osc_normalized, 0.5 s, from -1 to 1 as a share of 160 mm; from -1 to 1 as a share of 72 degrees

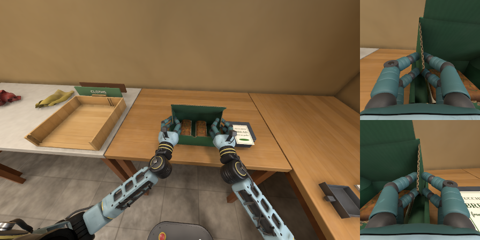R 532 -144 119, 99 9 5, 10 -99 -7, 3, tips 19 -9 131, 19 10 131, -19 11 131, -19 -8 131. L 532 71 117, 100 -9 5, -9 -99 7, 0, tips 19 7 131, 19 -7 130, -19 -7 131, -19 7 131. Base. Head 4 45. Camera 133 6 527, 70 6 -71, 8 -100 0

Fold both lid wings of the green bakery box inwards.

[-0.011, 0.001, -0.005, -0.002, -0.001, -0.002, 0.70, 0.000, -0.028, 0.006, 0.000, 0.031, 0.002, 0.000, 0.051, 0.004, 0.000, -0.036, 0.001, 0.001, -0.001, -0.003, 0.000, 0.000, 0.000, 1.00, 0.000, 0.000, 0.000, 0.000, 0.000, 0.000, 0.000, 0.000, 0.000, 0.000, 0.000, 0.000, 0.000, 0.000, 0.000, 0.000, 0.000]
